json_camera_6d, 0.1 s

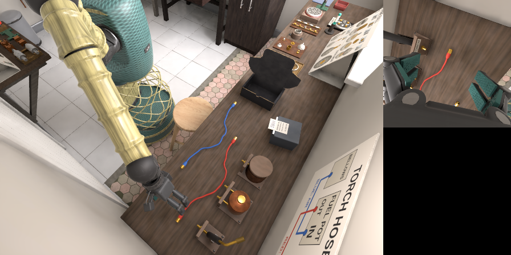R -73 265 730, 28 67 69, -81 -21 54, 112. Base. Camera 889, -2 -51 -86
{"arm": {"position": [-0.073, 0.265, 0.730], "rotation": [-0.509, 0.712, -0.484, -0.813, -0.213, 0.542], "gripper": 0.112}, "base": [0.000, 0.000, 0.000]}

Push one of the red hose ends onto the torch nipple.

{"arm": {"position": [-0.076, 0.269, 0.732], "rotation": [-0.561, 0.703, -0.438, -0.779, -0.268, 0.567], "gripper": 0.112}, "base": [0.000, 0.000, 0.000]}
